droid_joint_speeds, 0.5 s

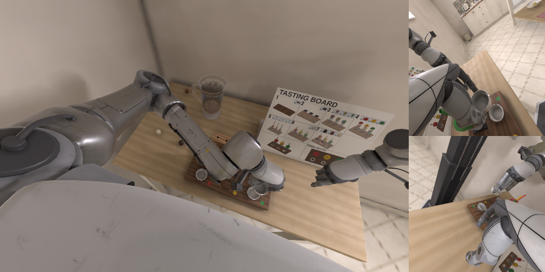R joints 72 79 -101 116 126 -49 -96, 425 -330 133, 0 0 -100, -50 87 0, 40, tips 12 12 134, 16 90 136, 7 47 80, -11 44 71. L joints 60 27 -95 134 27 -60 44, 322 -112 161, 1 0 -100, -11 99 0, 30, tips 13 -19 134, 16 -81 135, 7 -49 67, -12 -47 60. Torso joints 923. Base. Head 21 58. Camera 120 22 726, 49 19 -85, 35 -94 0

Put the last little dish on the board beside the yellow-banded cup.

[0.00, 0.00, 0.00, 0.00, 0.00, 0.00, -0.01, 0.61, 0.000, 0.000, 0.000, 0.000, 0.000, 0.000, 0.000, 0.000, 0.000, 0.000, 0.000, 0.000, -0.08, 0.41, -0.31, -0.13, 0.06, 0.67, -0.69, 0.86, 0.000, 0.000, 0.000, 0.000, 0.000, 0.000, 0.000, 0.000, 0.000, 0.000, 0.000, 0.000, 0.000, 0.000, 0.000, 0.000, 0.00, 0.00]
